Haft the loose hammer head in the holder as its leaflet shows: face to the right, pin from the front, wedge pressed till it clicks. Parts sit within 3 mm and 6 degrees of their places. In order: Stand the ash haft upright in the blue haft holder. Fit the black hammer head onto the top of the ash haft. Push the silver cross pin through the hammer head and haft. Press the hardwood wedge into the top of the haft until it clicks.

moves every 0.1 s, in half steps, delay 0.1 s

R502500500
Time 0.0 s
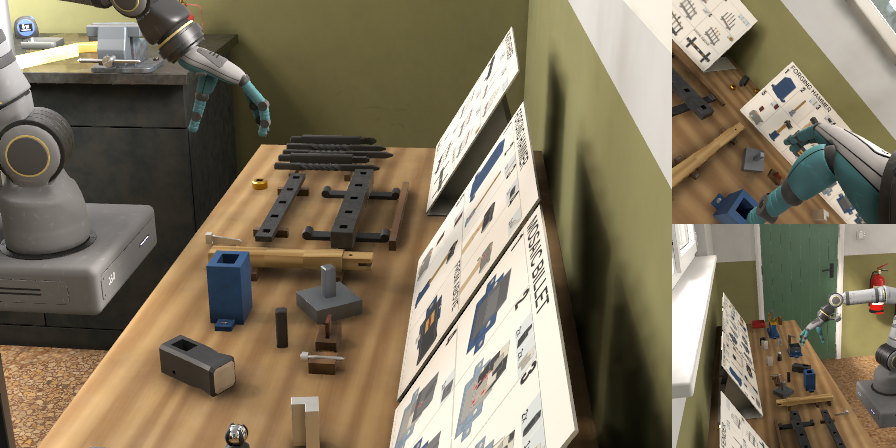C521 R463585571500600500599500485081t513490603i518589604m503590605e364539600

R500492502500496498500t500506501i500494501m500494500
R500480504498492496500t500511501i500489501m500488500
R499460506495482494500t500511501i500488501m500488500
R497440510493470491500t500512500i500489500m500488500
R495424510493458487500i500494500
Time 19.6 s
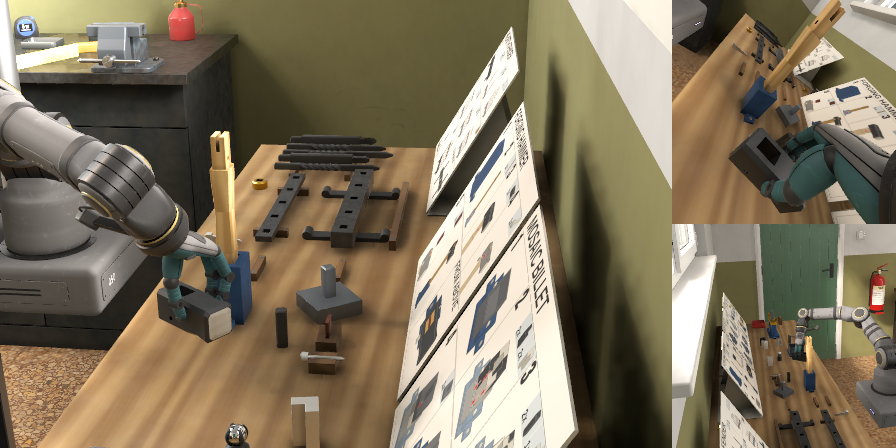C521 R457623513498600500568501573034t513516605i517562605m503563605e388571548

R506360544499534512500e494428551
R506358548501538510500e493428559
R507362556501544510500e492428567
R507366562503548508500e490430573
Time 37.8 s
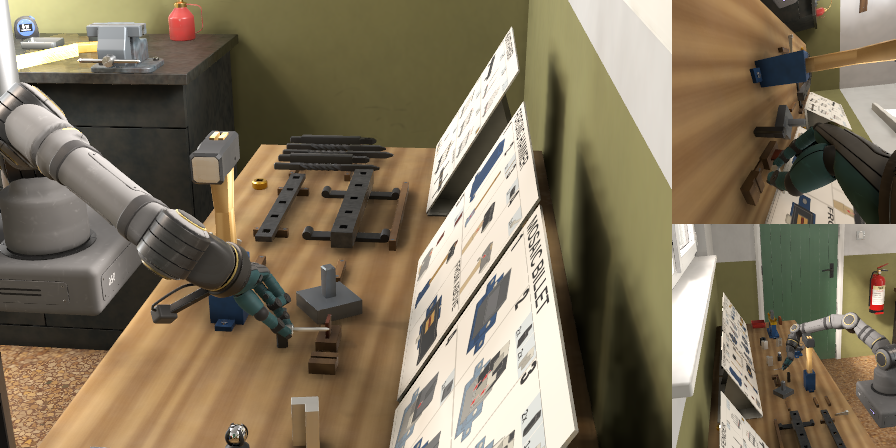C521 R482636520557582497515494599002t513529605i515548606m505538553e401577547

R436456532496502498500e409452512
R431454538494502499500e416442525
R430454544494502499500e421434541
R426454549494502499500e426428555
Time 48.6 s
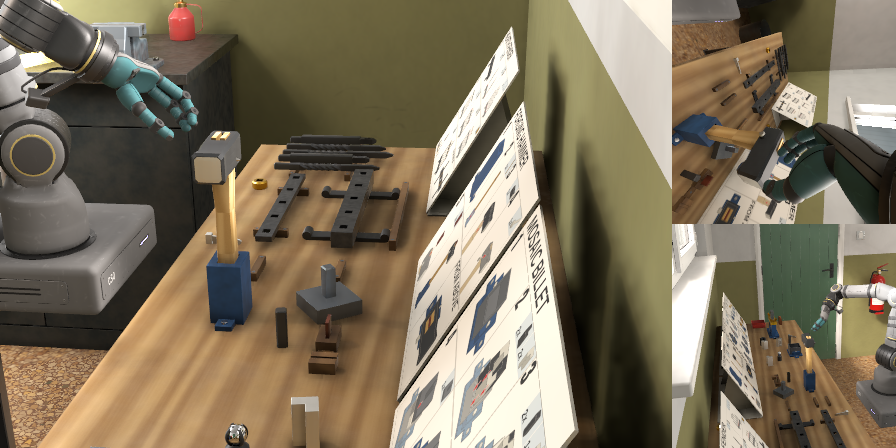C521 R450578542561576476540496591031t512520605i517564606m504563605e371538594

R516494473520516500500t500502500i500494500m500495500e514504473
R516498473520514500500t500504499i500497499m500499499
R520502470522516502500t500501500m500498500
R523506466527518506500t501503499i500496499m500498499
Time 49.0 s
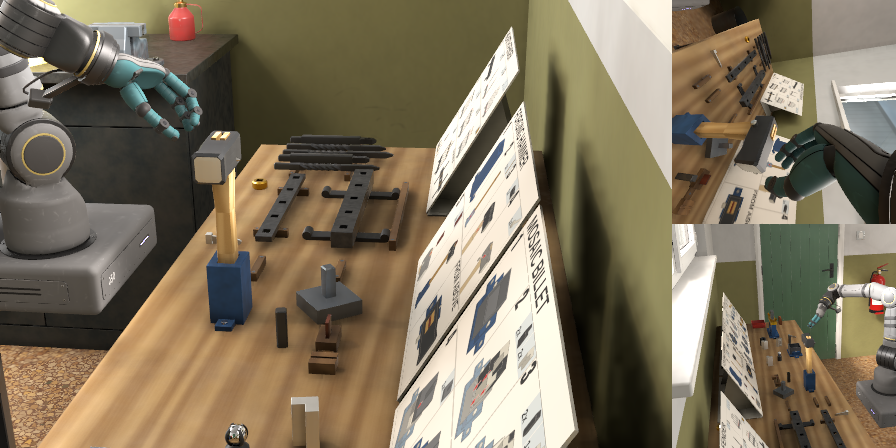C521 R452576537559579481549485586020t512523604i517556606m504556605e376538590

R531514463533520507500t501507498i500494499m500497499
R535520461537524509500t500501500i501500500m500499500
R543530458541526513500t500498501i500502501
R549538460542528516500
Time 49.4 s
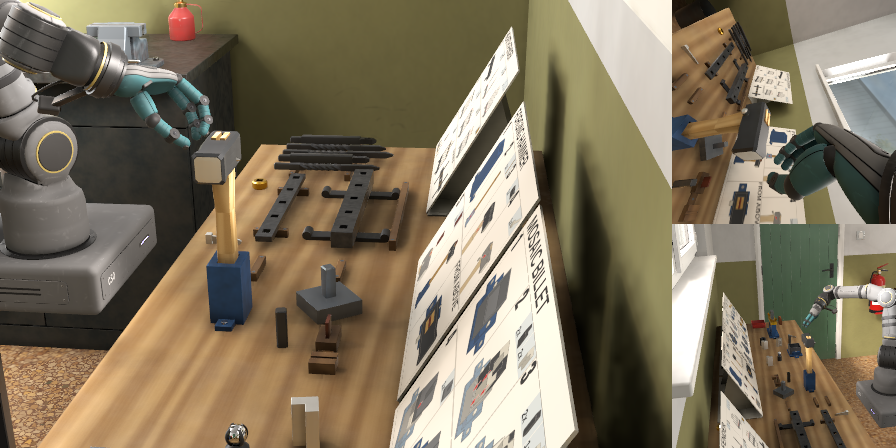C521 R456578532554584489559472576012t513528603i518551604m504554604e374542579

R555550465544528518500
R560560469544530522500
R564570474544530524500
R567578480543530528500
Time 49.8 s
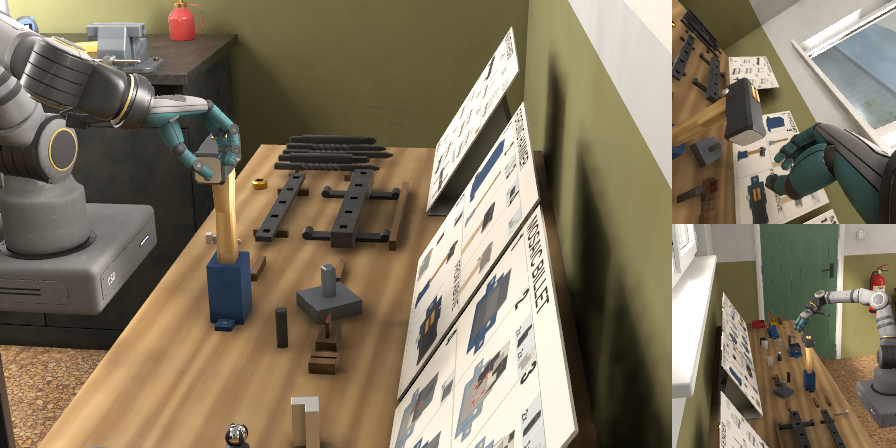C521 R465586526543590504574462556017t513525605i518554606m504554605e377549567

R571584486539530531500
R572588492537532533500e552548453
R574592498533532535500e548554456
R575594504531532535500e551556459
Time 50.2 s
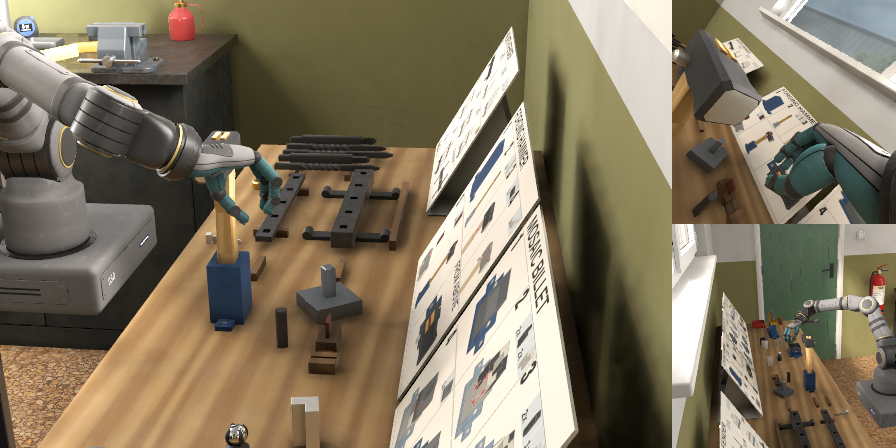C521 R476601524529593521588466532018t513525605i517554606m504554605e386557558

R575594510525532536500e555552467
R571594514521530534500e556550475
R564588519515528531500e551544484
R552578520510522525500e541538488
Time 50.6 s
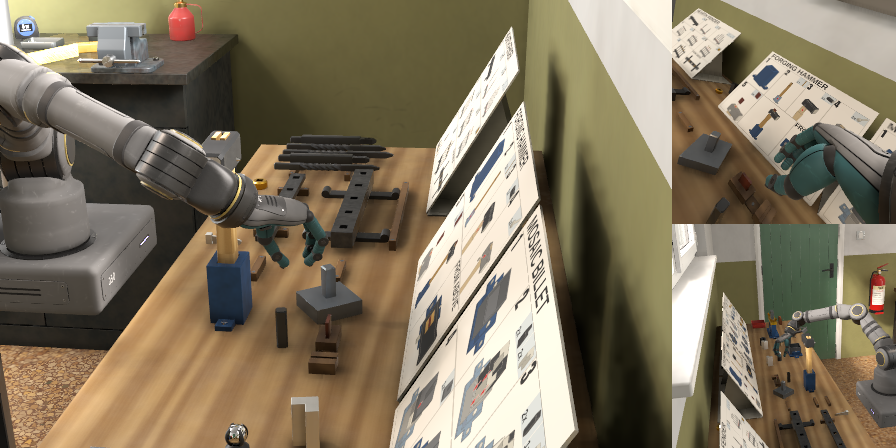C521 R488617525513593533598482511018t513525605i517554606m504554605e396566552

R536564519505516516500
R522550518503510510500
R509536515
R505524512
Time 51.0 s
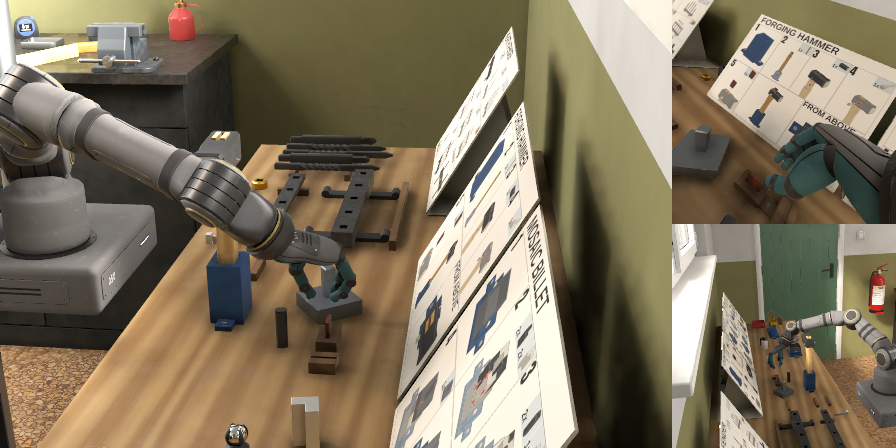C521 R495630529506593537600494499018t513525605i517554606m504554605e402572550

R503514506
R500508504
R500504502
hold
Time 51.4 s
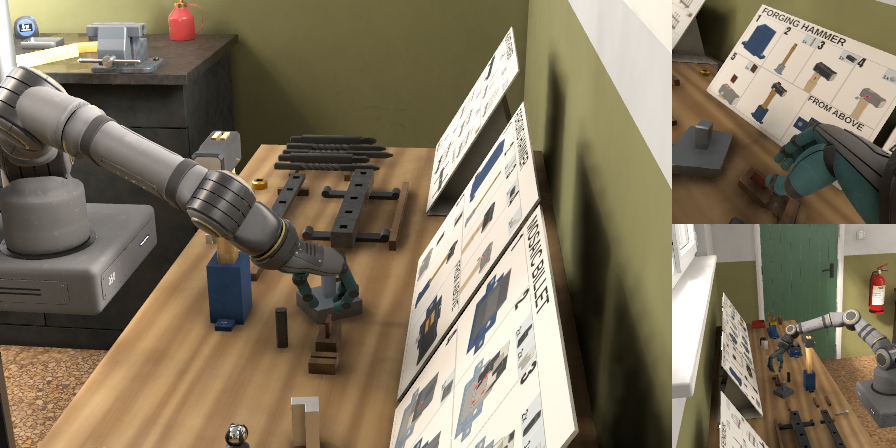C521 R496633530505593537600495498018t513525605i517554606m504554605e402572550

hold
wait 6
R500502502
R500508504
R503516508
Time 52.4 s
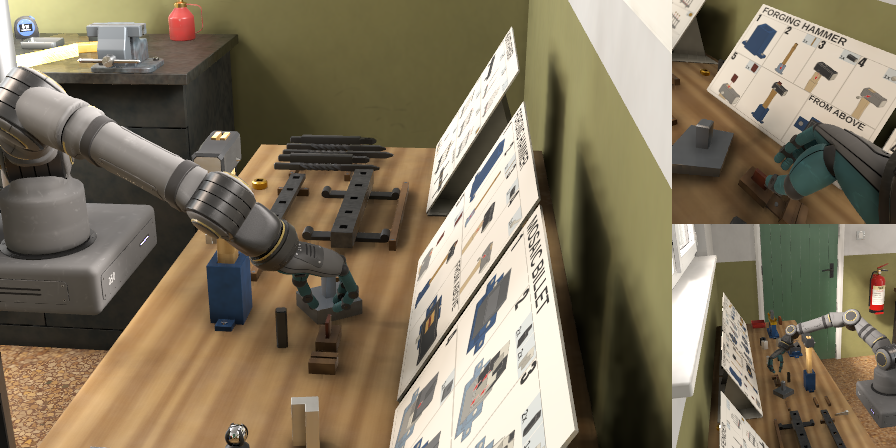C521 R495633530505593537600495498018t513525605i517554606m504554605e402572550

R503524512
R503528514
R503528512
R503524510
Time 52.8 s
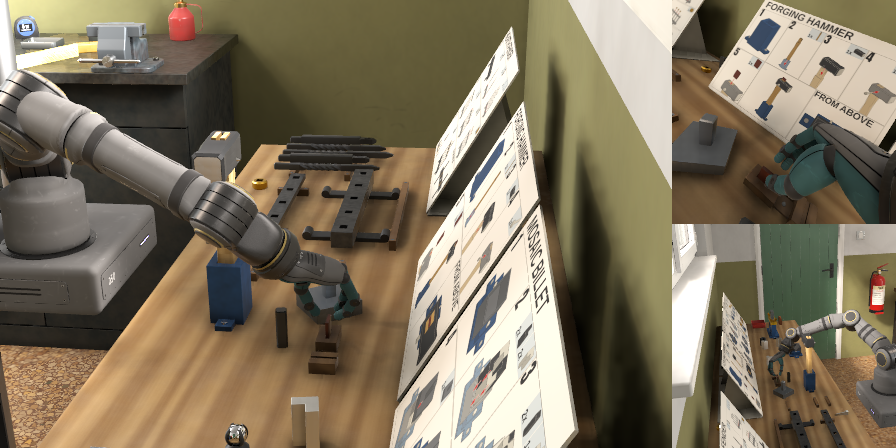C521 R496638532505593537600495498018t513525605i517554606m504554605e402573549

R503518508t500503500i500496500m500498500
R501512506t500506500i500494500m500495500
R500508504i500494500
Rt500505500i500493500m500495500
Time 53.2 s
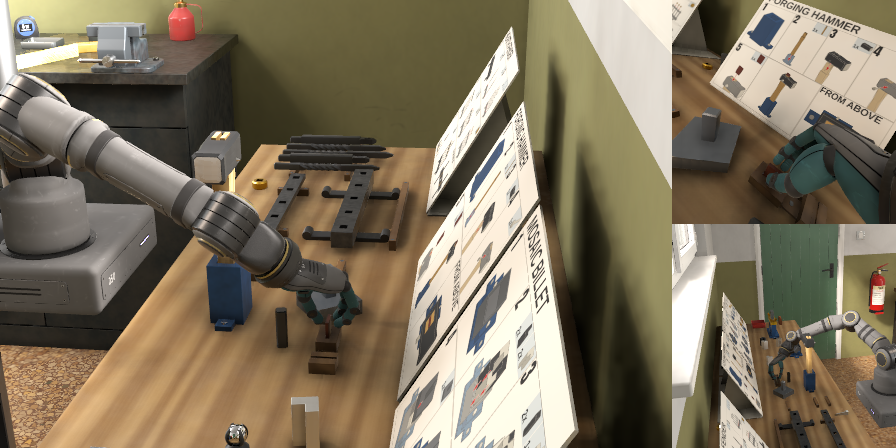C521 R496641533505593537600495498011t513528605i517551606m504551605e402574549

Rt500505500i500493500m500495500
Rt500505500i500493499m500495500
R500500500t500501500i500497499m500495500
Rt500502499i500496499m500499500
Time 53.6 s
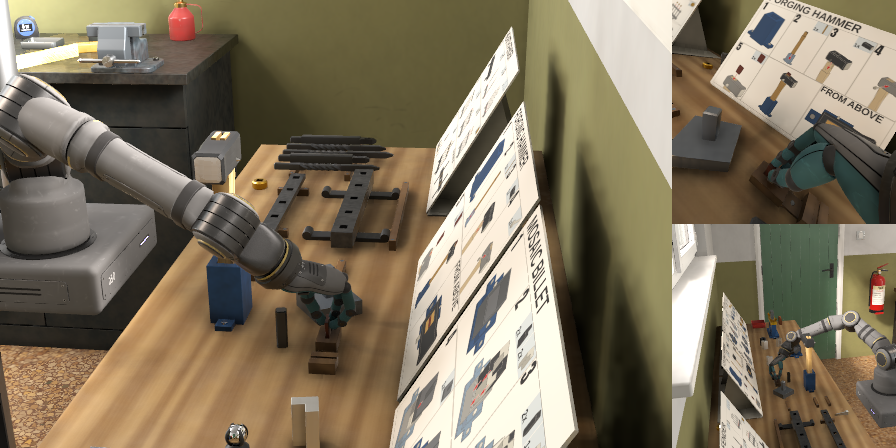C521 R496641534505593537600495498002t513531605i518545606m504546605e402575549

Rt500510497i499492498m500499499
Rt501518493i499488495m500497497
Rt502522491i499485493m500495497
R500496500t502520491
